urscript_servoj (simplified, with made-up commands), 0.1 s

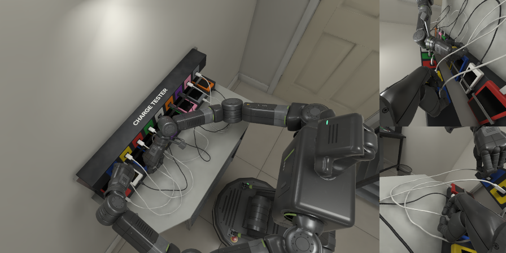R joints 69 6 -59 57 85 -60 -32, 577 92 53, -6 22 -97, 35 92 19, 0, tips 17 39 105, 19 56 107, 6 43 69, -10 42 60, -21 40 55. L joints 77 34 -51 61 101 -68 -104, 677 190 183, 68 -18 -71, 25 97 0, 0, tips 19 -36 105, 19 -59 106, 6 -43 72, -9 -40 63, -21 -39 56. Torso joints 281. Base. Camera 317 336 1049, 17 -44 -88, -94 -34 -1
right: servoj([1.2110, 0.1085, -1.0339, 0.9960, 1.4901, -1.0433, -0.5587])
right: rq_move(255)
right: set_thumb([0.017, 0.039, 0.105])
right: set_index([0.019, 0.056, 0.107])
right: set_middle([0.006, 0.043, 0.069])
right: set_ring([-0.010, 0.042, 0.060])
right: set_little([-0.021, 0.040, 0.055])
left: servoj([1.3477, 0.5931, -0.8880, 1.0651, 1.7546, -1.1803, -1.8103])
left: rq_move(255)
left: set_thumb([0.019, -0.036, 0.105])
left: set_index([0.019, -0.059, 0.106])
left: set_middle([0.006, -0.043, 0.072])
left: set_ring([-0.009, -0.040, 0.063])
left: set_little([-0.021, -0.039, 0.056])
set_torso([0.281])
set_base([0.000, 0.000, 0.0000])

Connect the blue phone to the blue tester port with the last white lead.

right: servoj([1.2220, 0.1212, -1.0330, 1.0344, 1.4875, -1.0613, -0.5235])
right: rq_move(218)
right: set_thumb([0.017, 0.026, 0.108])
right: set_index([0.017, 0.068, 0.108])
right: set_middle([0.006, 0.044, 0.073])
right: set_ring([-0.010, 0.041, 0.065])
right: set_little([-0.021, 0.039, 0.059])
left: servoj([1.3512, 0.6009, -0.8870, 1.0823, 1.7529, -1.1844, -1.7937])
left: rq_move(217)
left: set_thumb([0.017, -0.025, 0.108])
left: set_index([0.017, -0.068, 0.108])
left: set_middle([0.006, -0.043, 0.074])
left: set_ring([-0.010, -0.040, 0.065])
left: set_little([-0.021, -0.039, 0.059])
set_base([0.000, 0.000, 0.0002])
